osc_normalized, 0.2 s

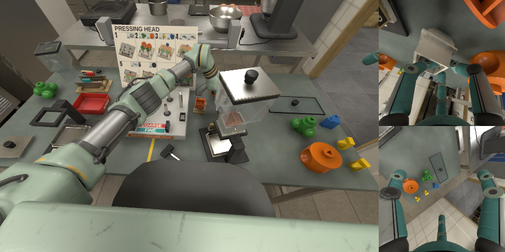R 403 -372 453, 54 -13 -83, 51 -74 44, 142, tips 0 -82 147, 71 41 147, -71 41 147. L 605 -140 71, -4 -55 -84, 55 69 -48, 21, tips 0 18 147, 16 -9 147, -16 -9 147. Base. Head 3 55. Camera 97 2 560, 56 4 -82, 6 -100 0

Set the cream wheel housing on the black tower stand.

[0.000, 0.000, 0.000, 0.000, 0.000, 0.000, -1.00, 0.000, 0.000, 0.000, 0.000, 0.000, 0.000, 0.000, 0.000, 0.000, 0.000, 0.000, 0.000, 0.000, 0.000, 0.000, 0.84, 0.000, -0.014, 0.000, -0.014, 0.010, 0.001, 0.010, 0.007, 0.000, 0.000, 0.000, 0.000, 0.000, 0.000]
